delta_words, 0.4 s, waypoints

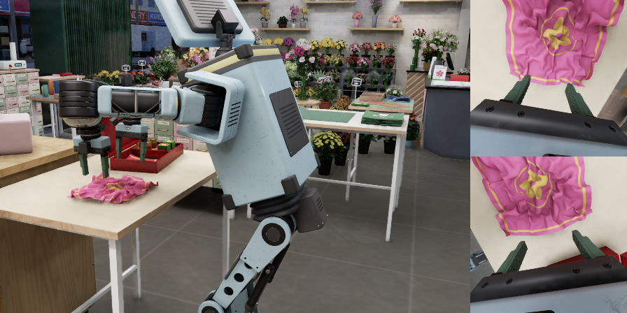R -378 429 1645, -5 99 -10, -93 -1 36, 90. L -450 434 1446, 4 100 5, 93 -2 -37, 70. Base. Camera 525, 0 25 97, 100 -2 0

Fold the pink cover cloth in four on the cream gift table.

R left 2 down 2 near 5 tipaway 0 L left 8 up 1 near 5 tipaway 0 open 20 B500500500
